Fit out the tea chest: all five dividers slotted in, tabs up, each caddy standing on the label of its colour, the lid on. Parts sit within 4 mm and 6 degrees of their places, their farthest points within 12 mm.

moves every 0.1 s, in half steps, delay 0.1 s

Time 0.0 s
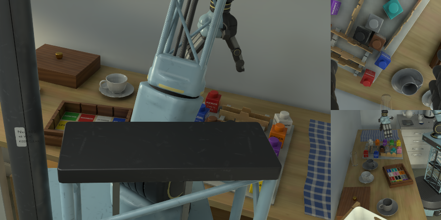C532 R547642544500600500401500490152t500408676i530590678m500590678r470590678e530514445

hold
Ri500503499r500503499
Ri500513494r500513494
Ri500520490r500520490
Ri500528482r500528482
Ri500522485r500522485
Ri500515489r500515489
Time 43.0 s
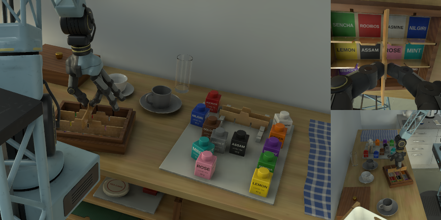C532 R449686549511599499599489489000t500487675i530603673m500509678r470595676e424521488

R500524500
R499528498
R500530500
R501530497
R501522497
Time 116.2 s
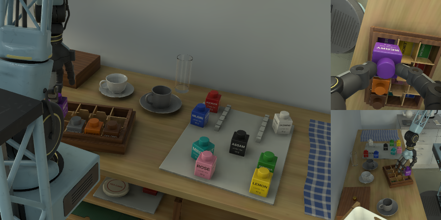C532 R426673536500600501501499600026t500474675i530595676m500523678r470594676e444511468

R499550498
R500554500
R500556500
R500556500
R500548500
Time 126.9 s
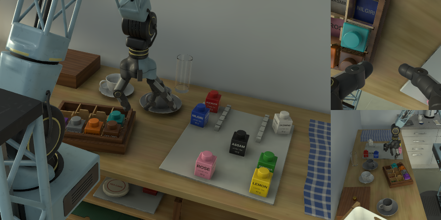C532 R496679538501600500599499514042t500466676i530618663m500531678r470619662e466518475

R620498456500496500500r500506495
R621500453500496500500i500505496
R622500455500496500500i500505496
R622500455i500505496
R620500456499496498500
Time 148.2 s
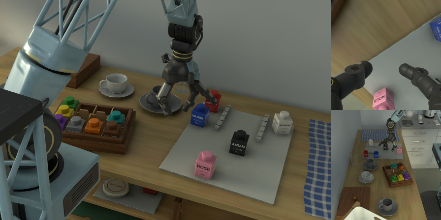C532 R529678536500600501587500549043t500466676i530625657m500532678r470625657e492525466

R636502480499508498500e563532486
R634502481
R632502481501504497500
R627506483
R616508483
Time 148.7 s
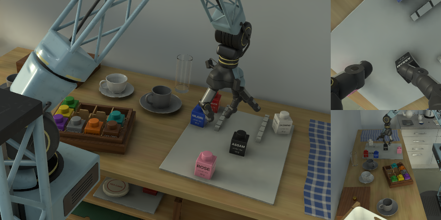C532 R564679531500600500589500545043t500466676i530625657m500532678r470625657e508535463

R587512488
R557514491
R526510496
hold
hold
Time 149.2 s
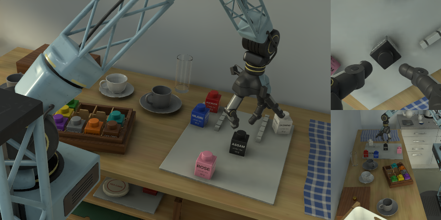C532 R577682529500600501589500545043t500466676i530625657m500532678r470625657e515540463

hold
hold
R498514501
R498526501500502500500
R498540501e517520506
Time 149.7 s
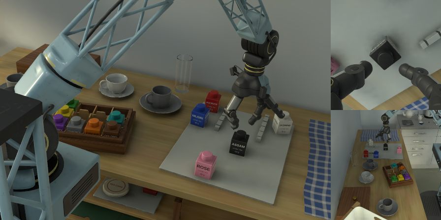C532 R577684530501600501590499544043t500466676i530625657m500532678r470625657e516541464

R498542501500502500500t500502500m500498500
R497538499500502500500t500506500m500495500
R498528501t500509500m500491500
R498516501t500506500m500495500
Rt500506500m500495500
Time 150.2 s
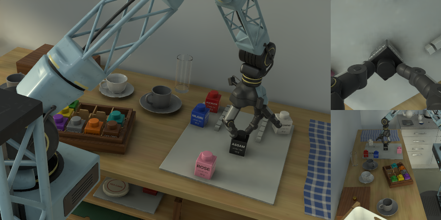C532 R577692530500600500590500543030t500472676i530625657m500526678r470625657e519545466

Rt500502499m500497499
Rt500506498i500496504m500490497r500497502
Rt500510496i500493506m500484494r500493506
R500498500t500511496i500493506m500483494r500492506
R500482500t500511496i500492506m500483494r500492506
R497460499i500492506r500492506
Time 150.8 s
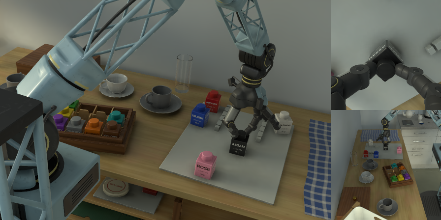C532 R577692530500600501590500543026t500474675i530618662m500524677r470618663e518545465

R489428500i500492506r500492505
R474406504t500511497i500492505r500492505
R444402511i500492505r500492505
R413418514i500493504r500492505e430438480
R388444515498498501500i500492504r500492505
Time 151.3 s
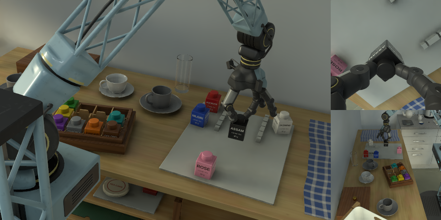C532 R569673531501600501590499543026t500475675i530606671m500524677r470606670e505532461

R378464517498494501500r500491504
R370482520499492503500i500494503r500494503
R369492521501492502500i500494503r500495502
R370498518501492502500
R370498518500490500500e447474501
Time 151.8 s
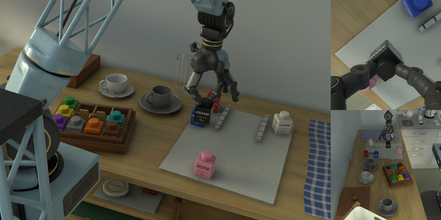C532 R537666535501600501588499548026t500475675i530597675m500524677r470596676e487521461

R370498520498490501500
R370498520499490503500
R370500520499490503500
R370500518501490502500
R370498520501490502500
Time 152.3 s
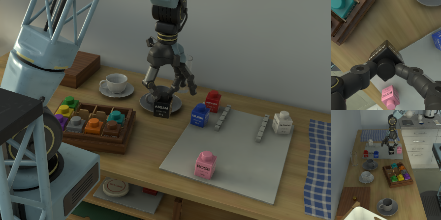C532 R504666540501600500583499555026t500475675i530595676m500524677r470595676e474516462

R370498520501490502500
R370498520500492500500e461492509
R370500518500492500500e464494512
R372500519501494502500e465496516
R372502519499494503500e465500520
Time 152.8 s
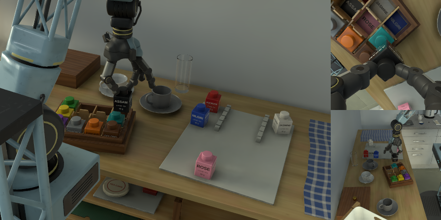C532 R471666545501600501579498562026t500475675i530595676m500524677r470595676e463513465

R377504520
R389508517
R417512513
R447514507
R478510504
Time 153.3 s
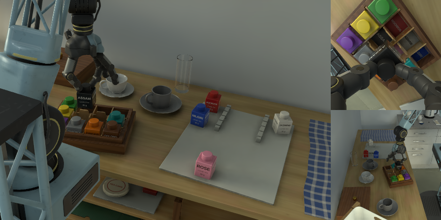C532 R444668549501600500578499563026t500475675i530595676m500524677r470595676e456514471

R494502500
hold
hold
hold
R501510502501502502500
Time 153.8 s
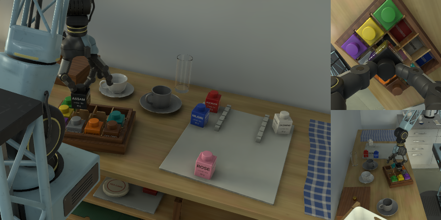C532 R442669549500600500578500563026t500475675i530595676m500524677r470595676e456515472

R501520502
R503534501
R500542500
R499550498
R500554500
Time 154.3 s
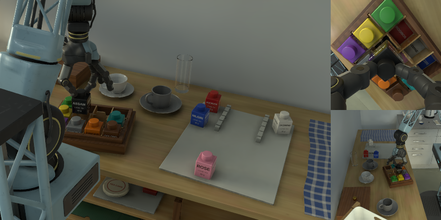C532 R442676550499600500578500562026t500475675i530595676m500524677r470595676e458518479

R500558500
R500556500500500500500
R499548498
R502536499
R500520500e508510516
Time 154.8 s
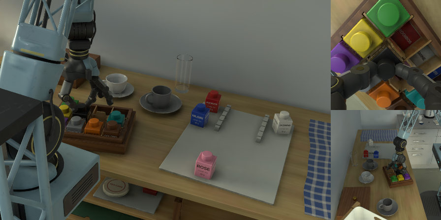C532 R442690550499600500578501562026t500475675i530595676m500524677r470595676e459524489

R500506500e508504505
Re504500500
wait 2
R500502500t500505498m500491497
Rt500500499m500499500
Rt500499500m500501500
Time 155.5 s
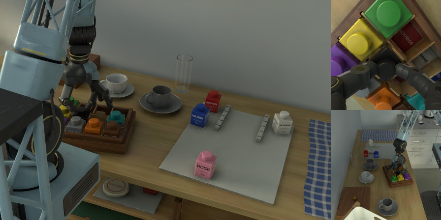C532 R442692550499600500578500562029t500473675i530595676m500525677r470595676e460524490

Rt500499500
Rt500499500m500501500
R500498500m500501500
R502484499t500496500m500504500
R507466495t500497500m500503500
R530448484t500494500i500507497m500505500r500507497
R561444470i500517491r500518490
R590456457500502500500i500522486r500520488
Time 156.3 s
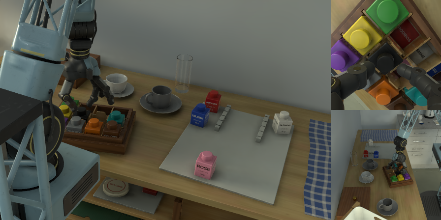C532 R446684548500600501578500562038t500469675i530599675m500530678r470598675e462519480

R606472446498506501500i500519487r500518488
R613486444498510501500i500512491r500513490
R615494443500512500500i500508493m500501500r500509493
R615498443500512500500i500505496r500506495e533494453
R615498443499514498500e535498457
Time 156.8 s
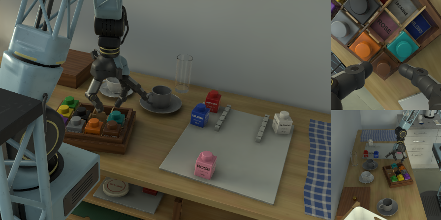C532 R473679534499600501582500557042t500466675i530621660m500532678r470622659e469515465

R615500443499514498500i500502498
R615500443499514498500r500501499
R615500443499512498500
R615500443499512498500
R615500443499514498500
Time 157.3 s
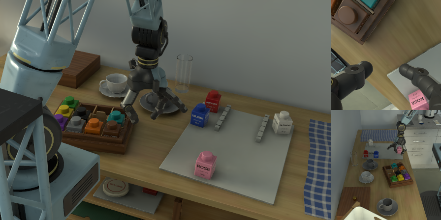C532 R503679520499600501588500547042t500466675i530624657m500532678r470624657e478516456

R616500445499514498500
R615502443499510498500e545512472
R614504445499506498500e549516471
R608506446499504498500e549518472
R597508452
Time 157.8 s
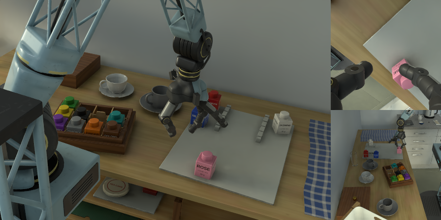C532 R532679506500600501592500539043t500466675i530624657m500532678r470624657e490519448

R573512466
R547514478
R520510490
hold
R500500500
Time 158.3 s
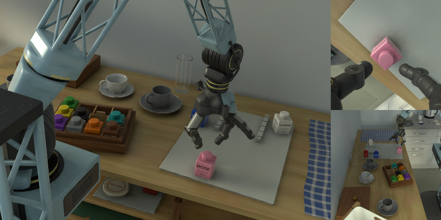C532 R546682499500600501592500538043t500466675i530624657m500532678r470624657e496522446

hold
hold
R500512500
R500526500500498500500
R499540498
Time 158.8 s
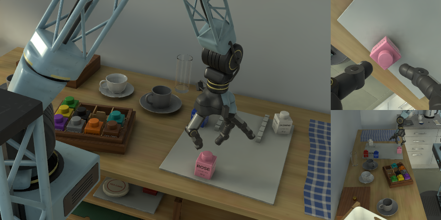C532 R546683499500600501592499539043t500466675i530624657m500532678r470624657e497523447

R499542498t500501500m500499500
R497536499t500504500m500496500
R498526501t500508500m500492500
R500514500t500510500m500490500
Rt500502500i500499501m500496499r500499501
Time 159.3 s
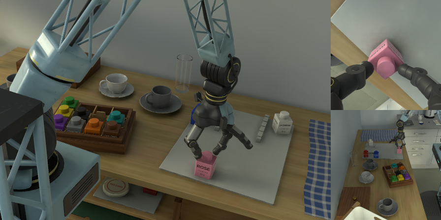C532 R546692499500600501592500539033t500471675i530624657m500527678r470624657e502527451

R500500500i500501500m500501500r500501500
Rt500502499i500499501m500495498r500499501
Rt500508498i500494505m500488497r500493506
R500496500t500512497i500493506m500482495r500491508
R500480500i500492506r500492506
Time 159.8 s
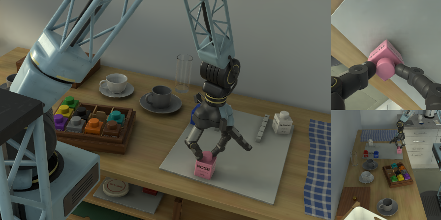C532 R546692499500600501592499539027t500473675i530621660m500523677r470618662e502527451

R498458501t500511497i500492506r500494504
R488426507i500492506r500494504
R473402515i500492505m500483494r500492505
R441402531i500492505r500492505e416452477
R414420548500498500500i500492505r500493504
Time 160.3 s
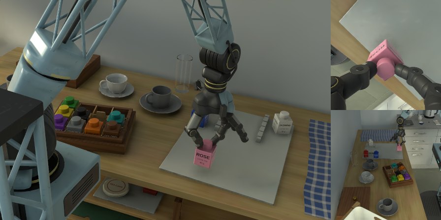C532 R543676500501600501592499539026t500474675i530609668m500523678r470608670e488517445

R394448560498492501500i500492505r500494503
R386468565499488503500i500492505r500495502
R381486565501484502500i500493504r500495502
R382494567501484502500r500495502
R380500568501484502500r500495502
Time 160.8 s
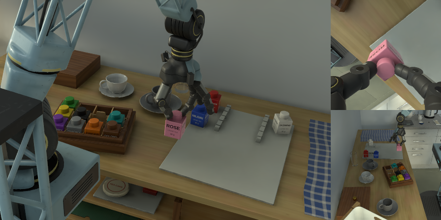C532 R515666515501600501588499547026t500474675i530599675m500523678r470599674e472512449

R378500568501484502500e477498524
R380500566501484502500e480500525
R381500565501484502500e482502531
R381500569501486502500e484506536
R380502568501488502500
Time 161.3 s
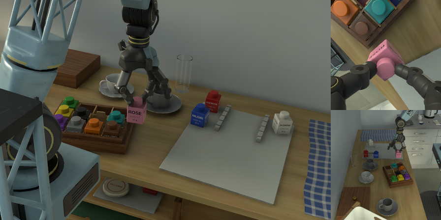C532 R484666533501600500581499559026t500474675i530597676m500523678r470595676e466512457

R387504563
R396508557
R421512545
R449514528
R479510512
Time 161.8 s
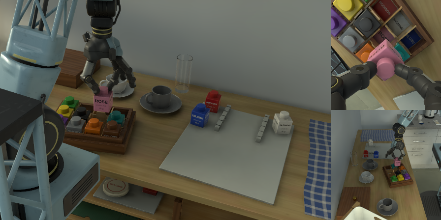C532 R459668547501600500578499562026t500474675i530597676m500523678r470595676e463515468

hold
R500500500500498500500
hold
R500498500
R502504499
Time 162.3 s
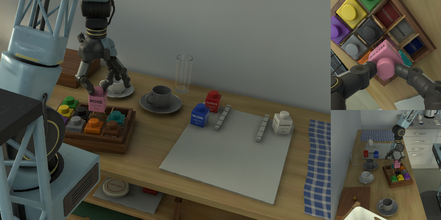C532 R457669548500600500578499563026t500474675i530597676m500523678r470595676e463515469

R502514499502500499500
R502528499
R503538501
R500546500
R500552500e521522537
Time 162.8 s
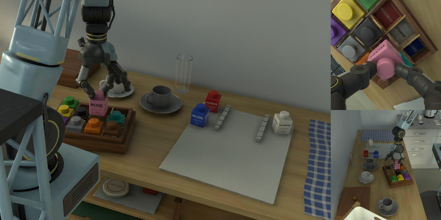C532 R458675548501600501578499563026t500474675i530597676m500523678r470595676e465518474

R499554498e520524541
R500558500
R500552500
R500542500
R502526499
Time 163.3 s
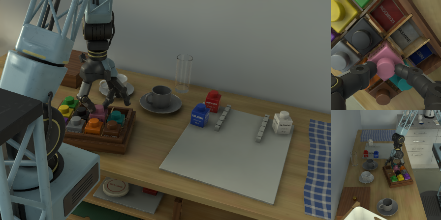C532 R457689548501600501578499563026t500474675i530597676m500523678r470595676e469524485

R499512498
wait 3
R500502500t500505498m500491497
Rt500501500m500499500
Rt500499500m500501500
Rt500499500
Rt500499500m500501500
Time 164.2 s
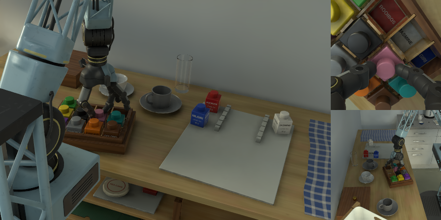C532 R457691548501600501578499563029t500473675i530597676m500525678r470595676e468524486

R502498499t500498500
R502482499t500496500m500503500
R509462501t500497500m500501500
R540448504t500495500i500505497m500504500r500506497
R576446509i500516491m500505500r500517491
R612458513i500517490r500520489
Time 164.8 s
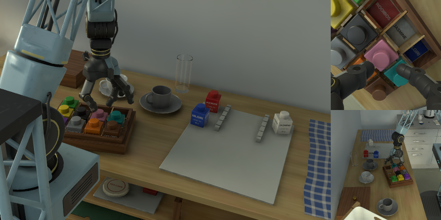C532 R465682549501600501578498563038t500468676i530603673m500529678r470600673e470521478

R627472513t500498500i500515490r500519488e558506467
R634488513i500508494r500514490e565516479
R635496512502500499500i500506495r500510492e563520486
R634500513r500506495e559522492
R634498513501500497500i500505496r500503497e559526492
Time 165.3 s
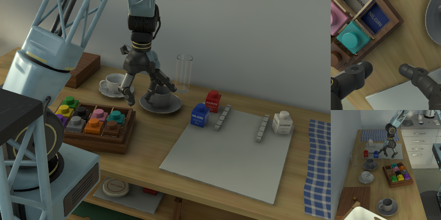C532 R498678552500600502578499563042t500466676i530616664m500532678r470623659e486525473

R636500514i500505495e558530495
R636502514500500496500i500505496r500501499e559532497
R635500512i500505496
R634500513503500497500
R634500513503500497500i500505496
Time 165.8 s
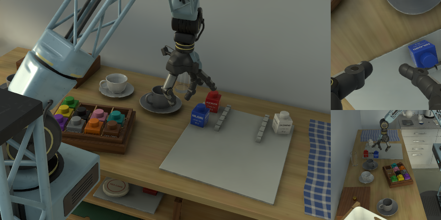C532 R533678555502600502578497563042t500466676i530621660m500532678r470624657e501533471

R634502515i500504496
R634500515501498497500e562548500
R634500515501498497500e562552500
R635500512503500497500e558556501
R634502513e555560504
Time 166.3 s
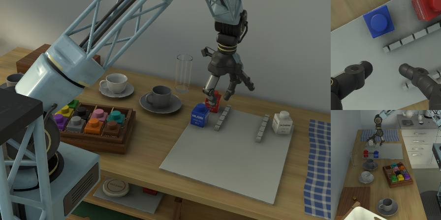C532 R567678559503600503577496564042t500466676i530625657m500532678r470624657e517546472

R634502513502500495500e555564509
R634500515e554570513
R634502515
R632502515
R625506514
